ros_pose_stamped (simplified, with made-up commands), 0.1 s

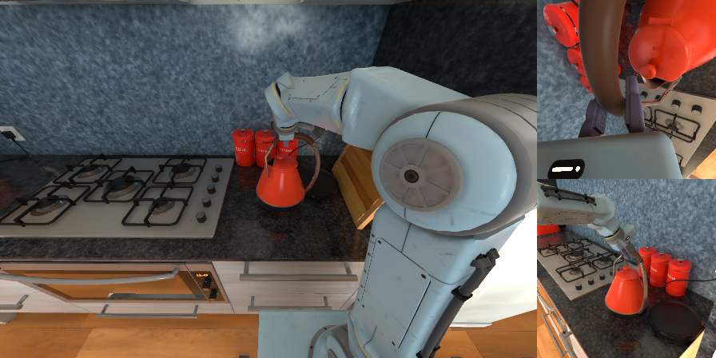R 550 130 1197, 51 -8 -85, -86 -3 -51, 21. Camera 26 185 1487, 76 0 -65, 0 -100 0
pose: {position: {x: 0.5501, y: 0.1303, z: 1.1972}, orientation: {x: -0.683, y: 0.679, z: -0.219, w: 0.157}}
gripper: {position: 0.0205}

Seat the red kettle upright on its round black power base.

pose: {position: {x: 0.5803, y: 0.0860, z: 1.2012}, orientation: {x: -0.658, y: 0.701, z: -0.230, w: 0.149}}
gripper: {position: 0.0014}
